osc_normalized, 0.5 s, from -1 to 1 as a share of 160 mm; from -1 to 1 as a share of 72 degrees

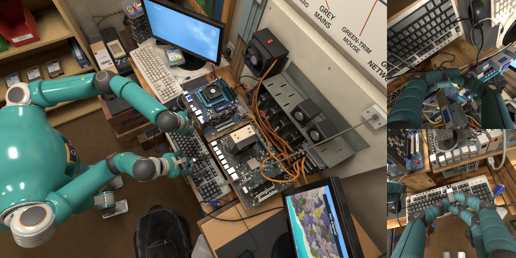R 600 -186 969, 64 9 -76, -4 -99 -15, 0, tips 0 -10 145, 12 13 146, -12 0 144. L 669 -20 958, 44 26 -86, 30 86 42, 0, tips 0 6 130, 12 6 128, -12 -8 131. Base. Camera 531 -395 1776, 16 38 -91, 94 -34 2

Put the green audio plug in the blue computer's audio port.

[0.000, 0.000, 0.000, 0.000, 0.000, 0.000, 1.00, 0.000, 0.000, 0.000, 0.000, 0.000, 0.000, 0.000, 0.000, 0.000, -0.276, -0.115, -0.471, -0.140, 0.200, 0.024, 1.00, 0.000, 0.000, 0.000, 0.000, 0.000, 0.000, 0.000, 0.000, 0.000, 0.000, 0.000, 0.000]
